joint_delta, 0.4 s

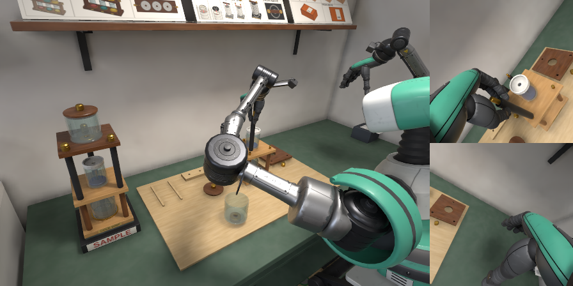R joints 134 72 -68 106 -92 110 -139, 438 -340 414, 0 0 -100, 98 -18 0, 96, tips 15 -12 123, 21 106 124, 4 106 125, -13 107 122, -28 104 102. L joints 119 40 -76 98 83 -79 35, 567 70 316, 6 -3 -100, -90 43 -7, 10, tips 16 -34 124, 24 -59 125, 6 -59 125, -10 -43 56, -22 -41 51. Torso joints 169. Base. Camera -79 665 660, 74 -48 -46, -54 -84 2

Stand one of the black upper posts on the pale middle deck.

Rt500500500 L498497494505490498502490t501491497i499504499m500504498r500500500l500500500 B500500500
